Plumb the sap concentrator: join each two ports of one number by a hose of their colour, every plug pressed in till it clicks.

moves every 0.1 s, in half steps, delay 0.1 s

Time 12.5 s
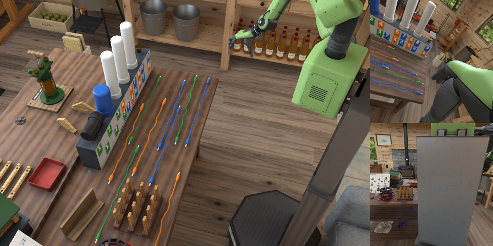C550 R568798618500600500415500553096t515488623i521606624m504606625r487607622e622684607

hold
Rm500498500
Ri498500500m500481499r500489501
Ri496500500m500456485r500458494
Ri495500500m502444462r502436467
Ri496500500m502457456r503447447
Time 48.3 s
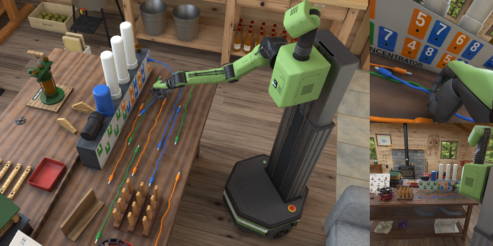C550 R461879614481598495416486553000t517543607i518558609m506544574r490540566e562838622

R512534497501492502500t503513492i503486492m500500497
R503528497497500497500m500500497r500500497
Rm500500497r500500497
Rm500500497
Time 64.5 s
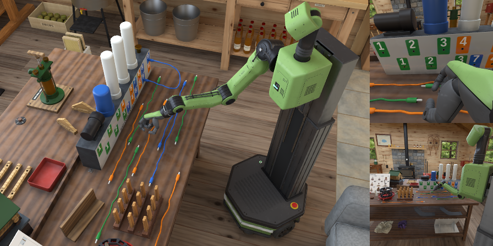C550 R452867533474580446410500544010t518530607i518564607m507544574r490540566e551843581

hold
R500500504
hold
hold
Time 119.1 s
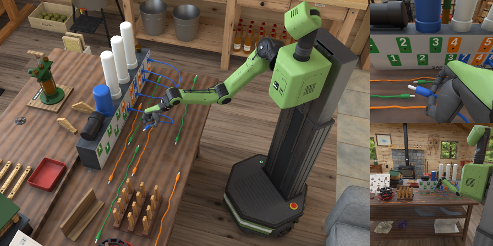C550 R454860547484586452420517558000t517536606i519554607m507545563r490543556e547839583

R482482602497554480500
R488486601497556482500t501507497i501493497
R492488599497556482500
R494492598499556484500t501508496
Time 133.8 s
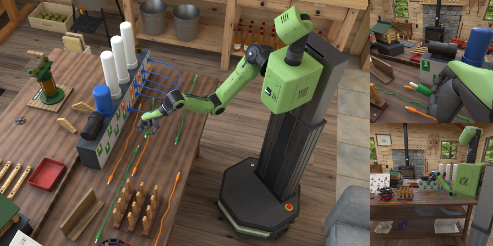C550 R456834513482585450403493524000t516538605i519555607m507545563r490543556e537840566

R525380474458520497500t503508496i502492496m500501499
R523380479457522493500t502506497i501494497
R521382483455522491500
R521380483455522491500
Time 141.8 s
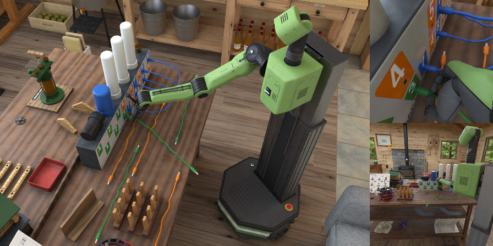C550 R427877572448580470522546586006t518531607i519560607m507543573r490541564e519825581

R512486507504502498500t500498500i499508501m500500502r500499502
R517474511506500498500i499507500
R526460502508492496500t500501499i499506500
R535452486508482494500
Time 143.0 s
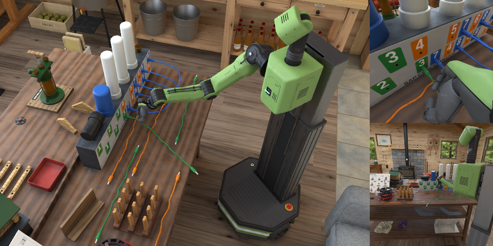C550 R441865558471587460458526587009t518530606i518564608m507543574r490540566e531836587

R530500458516448505500
R534500458518448505500
R538500460518448505500
R542500459518448505500
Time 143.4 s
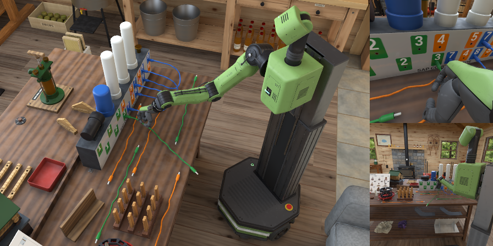C550 R447865551481590462432516571009t518530606i518564608m507543574r490540566e535839587

R546502459518448505500
R550502459520448507500
R556502459520448507500
R562504458520448507500
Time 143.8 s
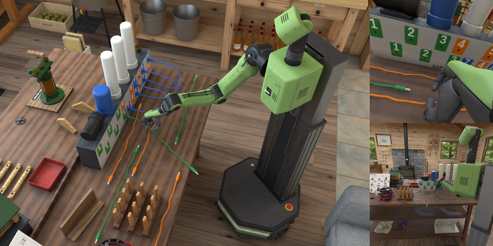C550 R458866543491595471408503539009t518530606i518564608m507543574r490540566e544844587

R568504460518448507500
R574504460518450507500
R578504461514456505500
R576504465510464503500
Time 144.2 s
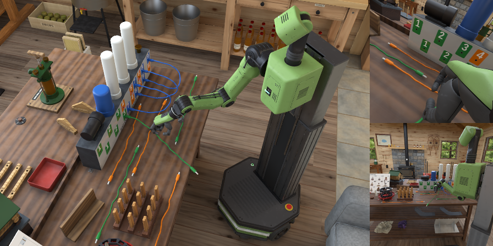C550 R471866536494598480400496508009t518530606i518564608m507543574r490540566e552848586

R551504479506478502500
hold
hold
hold
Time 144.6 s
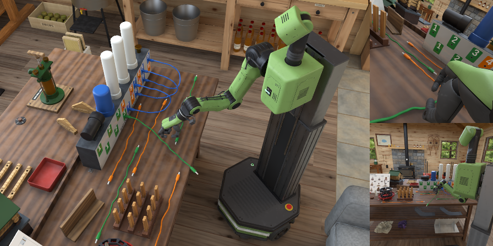C550 R479867533495598483400494495009t518530606i518564608m507543574r490540566e559851585

hold
hold
R502500498
hold
hold
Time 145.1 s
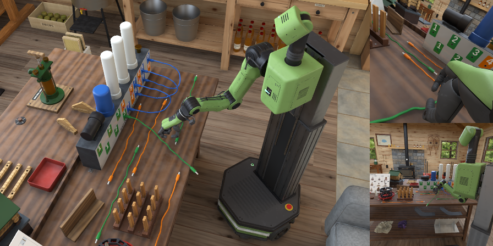C550 R479867533496598483400495495009t518530606i518564608m507543574r490540566e559851585

R500500500500500500500
hold
B500500501
B500500511
B500500527
R500498496 B500500540
B500500539
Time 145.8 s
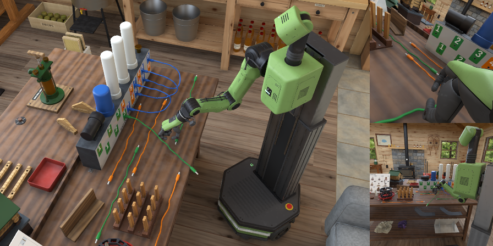C550 R480867529496598482400495492009t518530606i518564608m507543574r490540566e558851583

R500500498 B500500524
hold
R502500504
hold
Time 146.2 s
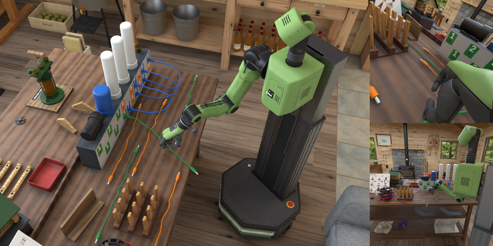C550 R482867517498598482401495484009t518530606i518564608m507543574r490540566e556851578

hold
hold
hold
R523498485504484504500
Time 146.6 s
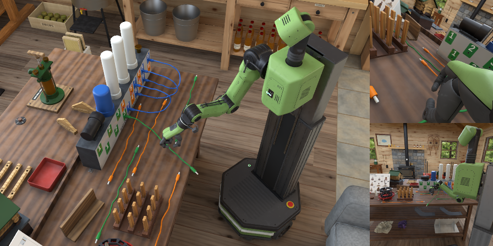C550 R482867518498598482401495485009t518530606i518564608m507543574r490540566e556851578

R545496468506466510500
R562496459509456514500
R564496459509454518500
R564504459511454519500
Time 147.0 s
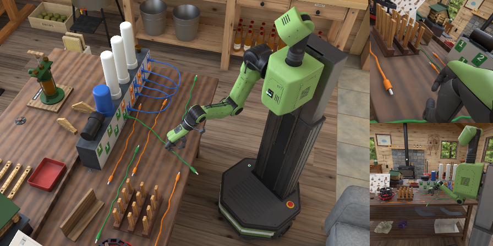C550 R491866512494599486408489462009t518530606i518564608m507543574r490540566e566853574

R562512459511454517500
R554524462514462511500
R541536470512472505500
R525542483510484498500
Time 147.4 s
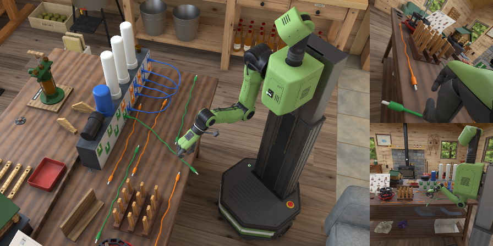C550 R501868506487599491423484438009t518530606i518564608m507543574r490540566e576854569

R512538493506494494500
R504522496
hold
R500500498500500500500
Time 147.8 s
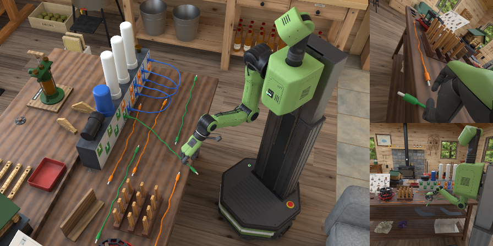C550 R504876504490599495427489432009t518530606i518564608m507543574r490540566e580854567

hold
R500500500
hold
hold
R500500502
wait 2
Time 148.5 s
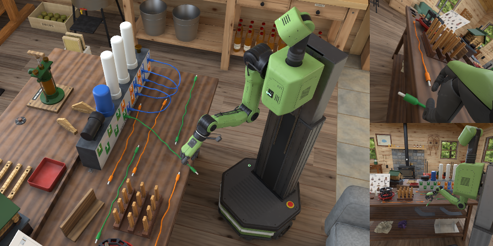C550 R505876504490599495427489432009t518530606i518564608m507543574r490540566e580854566

hold
R504524496504498494500
R506548490506498490500
R506554490507498488500
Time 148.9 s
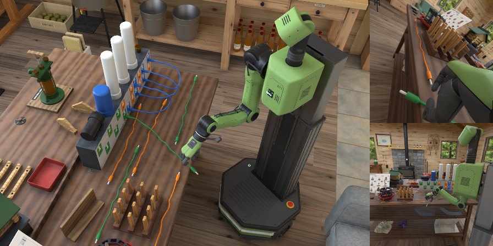C550 R505879504492600497428492432009t518530606i518564608m507543574r490540566e580854566

R502544494506498490500
R502534498506500492500
R500526500504500494500
R500514500
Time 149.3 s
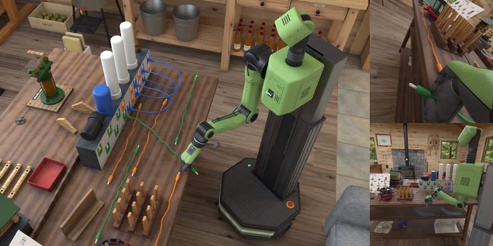C550 R506887503498600501428499431009t518530606i518564608m507543574r490540566e579854565

R502510502
hold
Ri500502502
hold
R502510502
Ri499502502
hold
Ri499502503
R502512502i499503503
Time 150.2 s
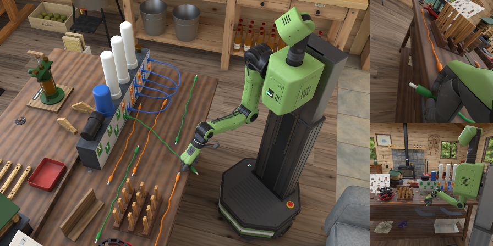C550 R506888502498600501428499431008t518530606i518563607m507543574r490540566e578854564

hold
Ri499503504
hold
Rt500504501i500499503
R502512502i500496501
Rt500504500
Rt500503500i500496501
Rt500498500i500496501
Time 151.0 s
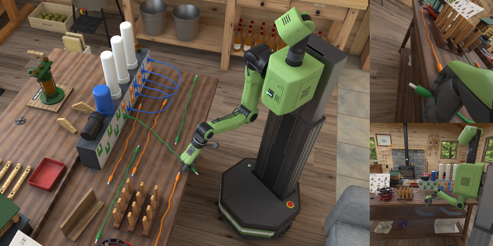C550 R505888502498600500427499431004t518534607i518561607m507543574r490540566e578854564

hold
Ri500496501
Ri500496501
hold
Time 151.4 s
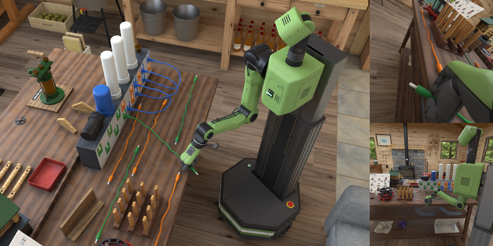C550 R505888502498600501428499431004t518532607i519557607m507543574r490540566e578854564

Ri500496501
hold
Ri500497501
Ri500497501
Ri500497501
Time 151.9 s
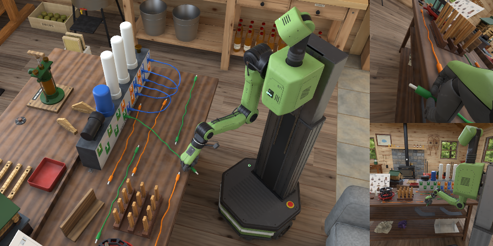C550 R505888502498600501428499431003t518531607i519554607m507543574r490540566e578854564

Rt500501499i500501501
Rt501507497i501497499m500500498r500500499
Rt501513494i501492496m500500497r500500497
Rt501516492i502488493
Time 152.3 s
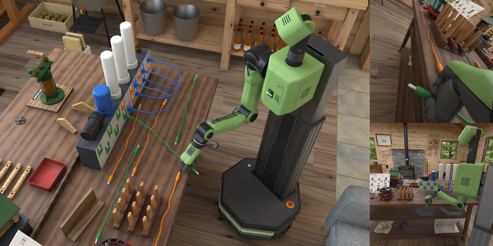C550 R505888502498600501427499431000t518534606i519553606m507543574r490540565e578854564

Rt501514493i502488494m500500497r500500497
Rm500500497r500500497
Ri502488494m500500497
Rt501514492i502487493m500500497r500500497
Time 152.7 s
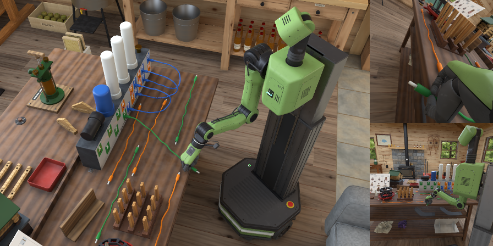C550 R506888502498600501427499431000t518536605i520553606m507544570r490540562e578854564

Rm500500497r500501497
Rm500500497
Rm500500497r500501498
Rm500500497r500501498
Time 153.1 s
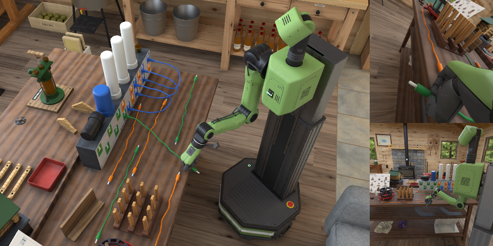C550 R506888502498600501428499431000t518536605i519552606m507544566r490541558e578854564

Rm500501498
Rm500501498r500501499
Rr500501499
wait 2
R493486512502500506500
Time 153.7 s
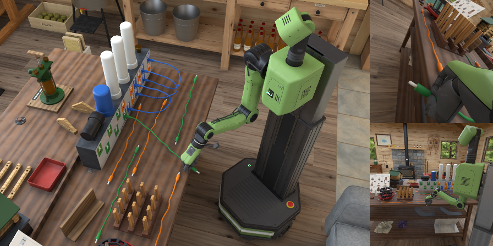C550 R506888502498600501428499431000t518536606i519552606m507545563r490543556e578854564

R481460521497502512500
R465424526491512514500t501513493i502488494
R457408528486524509500t500509495i501492496
R449410524480536501500t500507496i501494497
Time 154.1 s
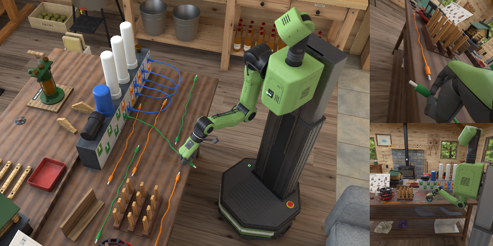C550 R500875507491599496423490437000t518536606i521552607m507545563r490543556e575854569

R447424518476544491500t500508496i500493496
R447440516477548485500i497494496
R449452516477548483500i500493496
R449464518479550483500
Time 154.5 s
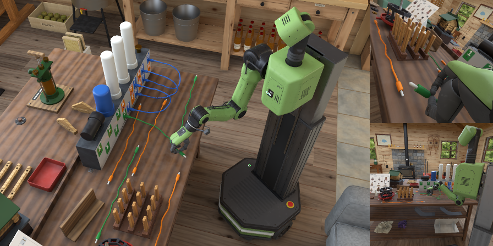C550 R489862510496598482406490467000t516536606i519552608m507545563r490543556e562852571

R449470518481550481500
R449476520483550481500
R449480522483550481500
R451484524485550481500
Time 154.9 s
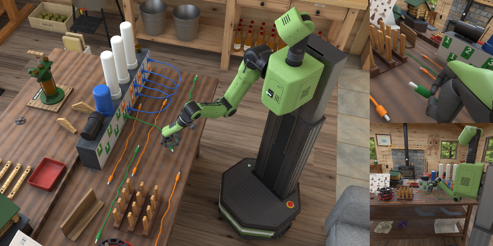C550 R479857513500595470400501503000t516536606i519552608m507545563r490543556e550849571

R451486526487552483500
R451488528487552483500
R451492530489552483500
R453494532489552483500
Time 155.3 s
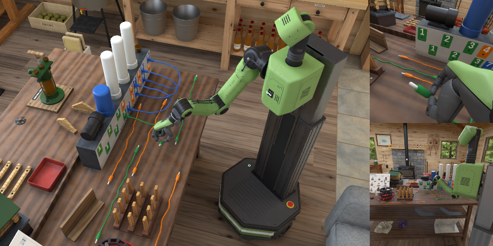C550 R469854518499592461408515537000t516536606i519552608m507545563r490543556e540844571

R454496534491554486500
R456496536491554486500
R456498536493554486500t502509496i501492495
R458500538495554486500t502508497i501493496
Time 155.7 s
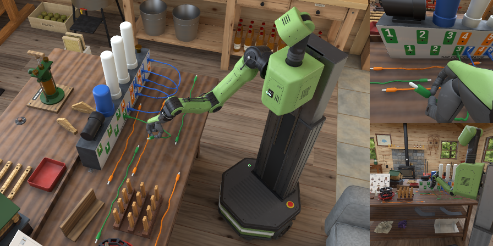C550 R460854524493589456431528567000t516536606i520552608m507545563r490543556e532839570

R460502540495554488500t502509496i500492495
R460504542494554490500t502510495i499491494
R460506546496556492500t503512494i501489493
R460508548496556494500t502513493i499488492
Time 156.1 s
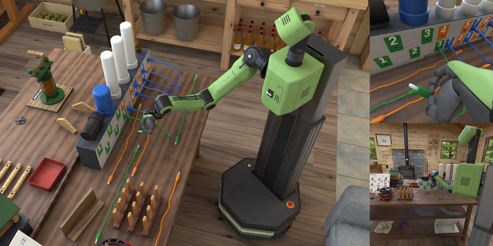C550 R451854532483589457464535586000t516537606i520552608m507545563r490543556e525834569

R462512548496556494500t503515492i502486491
R464514550498556494500t504516490i503485489
R464514552500554494500t504517490
R462520554500554496500i503485489
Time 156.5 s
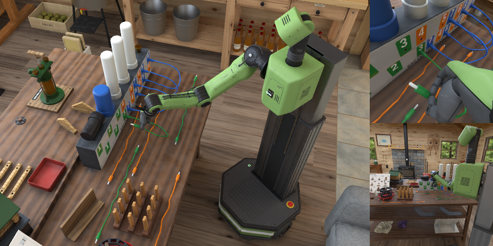C550 R444857541473589463497538593000t516537607i520552608m507545563r490543556e520829569

R458524554498552500500
R456526546498538506500
R456526536497522512500
R461522526497510514500
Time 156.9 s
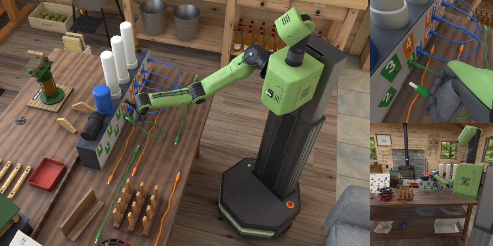C550 R434862551462588472525539588000t516537607i519552608m507545563r490543556e514823569

R469518517497502512500
R482508507
R494502502500498504500t503513493i502488492
Rt503508496i502492495
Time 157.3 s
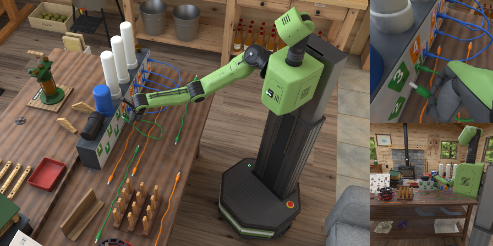C550 R429865554455585471524542587000t516537607i519552608m507545563r490543556e513822570

R502500500
hold
hold
R494502506500498490500
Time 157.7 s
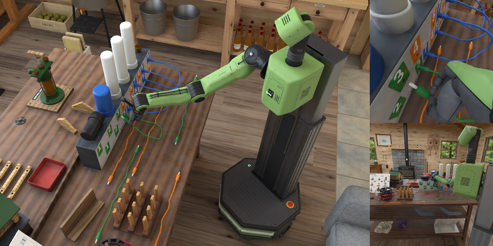C550 R429865554455584471524542587000t515536607i519552608m507545563r490543556e513822570

R491504512503496480500
R492500510501496484500
hold
hold
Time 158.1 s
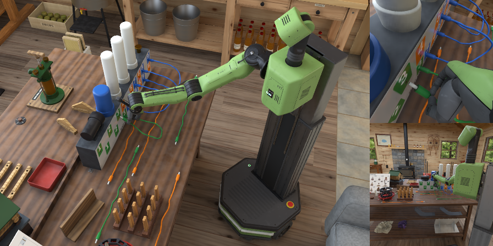C550 R428865556464589471526539588000t515536607i519552608m507545563r490543556e510817568

hold
hold
R502502500
hold
R496502500
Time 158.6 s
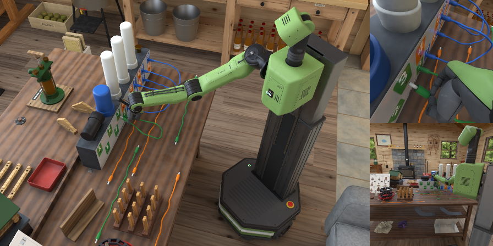C550 R428865556463589471526539588000t515536607i519552608m507545563r490543556e510817568

R488500501498500500500
R484498503
R484498505498500500500
R492492504
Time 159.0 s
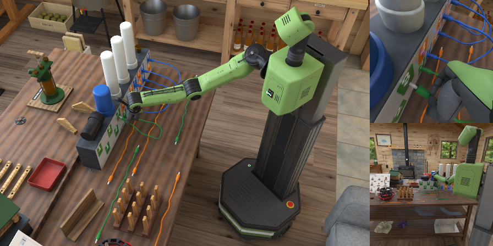C550 R426866556464588470526540588000t515536607i519552608m507545563r490543556e508815567

R500486502
R504478502502500502500t503510495i502491494
R500476506t503511494i502490493
R496478508t503512494i502489493
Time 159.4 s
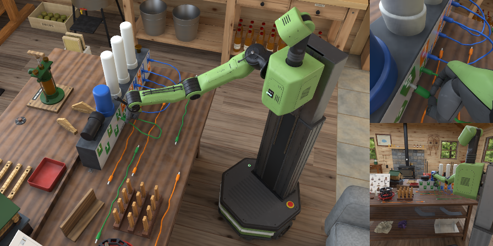C550 R426864556464588471526540588000t515536607i519552609m507545563r490543556e508814567

R492478508t504512493i503488492m500500501r500500501
R488480507t503513493
R486486509i503487491
R490496508t504514492i503486490m500500501
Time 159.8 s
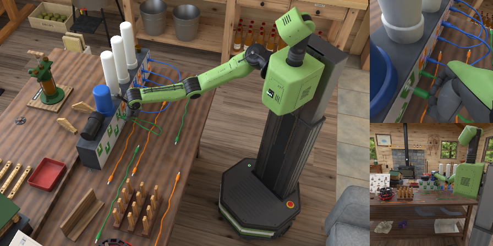C550 R426860558463588471526540588000t515537607i519552609m507545563r490543556e508814568

R492496504
Rt504515491i503485489
hold
Rt504516490i503484488m500500499
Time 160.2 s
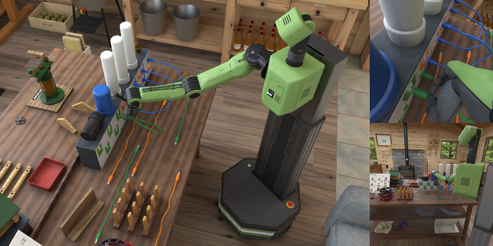C550 R425860558464589471526539588000t515537607i519552609m507545564r490543557e507813568

hold
Ri503484488r500500499
R486498501498500502500
R480498501
R476498499496500502500
R476500499
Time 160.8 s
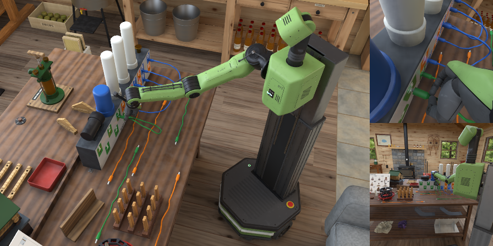C550 R425860558464588471526540588000t515537607i519552609m507544563r490543556e507812568

R476502505
R480504507t505516490
R482500505
R482498503
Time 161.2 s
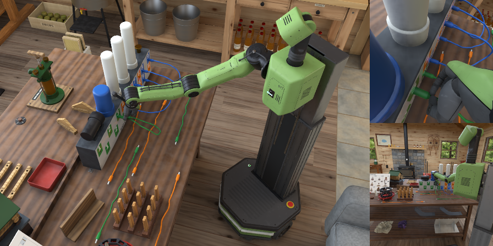C550 R423860558464588469526541587000t515538606i519553609m507544563r490543556e505810567

hold
hold
R492496504t505514491i503486489r500500501
R500496502502500502500t504506496i501495494m500499504r500499504
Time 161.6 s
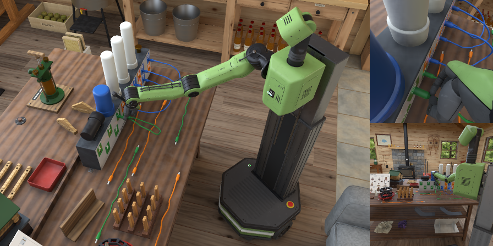C550 R424860558463588470526541587000t515538606i519553609m507544563r490543556e506810567

R504498500t503496501i499507498m499499509r500497507
R506500498502498500500t503492501i499511499m499499507r500499506
R510498500t503491502i499512500r500499506
R510496500i499507501m500500502r500500504
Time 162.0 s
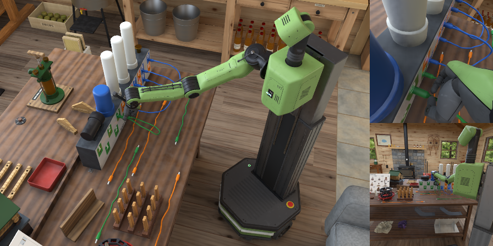C550 R424860558463588471526540588004t517533607i518560607m506543571r490541562e507812568

R508486502502500498500t500498499m500500502
R510474504502500498500t500500499i500499500m500500503
R512454493502496498500i500499500
R513438475500488498500
